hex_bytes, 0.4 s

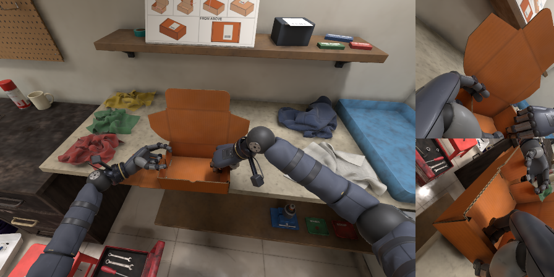R 67 533 396, 16 93 34, -99 15 4, 21, tips 14 30 123, 23 68 125, 6 65 123, -10 41 61, -21 40 55. L -149 488 408, 99 2 -12, -12 10 -99, 57, tips 18 -12 125, 24 -84 125, 8 -85 125, -10 -40 65, -21 -39 59. Base. Head 8 44. Camera 1393, 0 69 72, 100 0 0

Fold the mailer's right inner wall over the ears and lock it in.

7D57C07F08AF88288DF5680D85D7E17FB7B57F07F57B57F08027FC7F38048017EB800800800800800800656800800800800800800800800800800800800800800800800800800800800
